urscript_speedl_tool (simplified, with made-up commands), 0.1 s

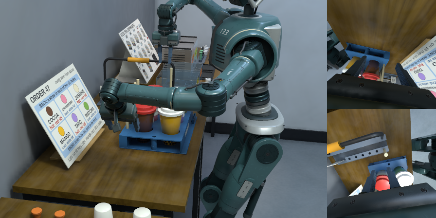R 14 529 1859, -1 100 0, 98 1 -18, 30. L -126 623 1363, 12 82 56, -98 1 19, 83. Base. Camera 769, 1 38 93, 100 -1 0

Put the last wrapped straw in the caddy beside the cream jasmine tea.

right: speedl(in_tool([0.066, 0.039, 0.074, 0.00, 0.00, 0.00]), a=5)
right: rq_move(185)
left: speedl(in_tool([0.000, 0.000, 0.000, 0.00, 0.00, 0.00]), a=5)
left: rq_move(64)
set_base([0.000, 0.000, 0.00])
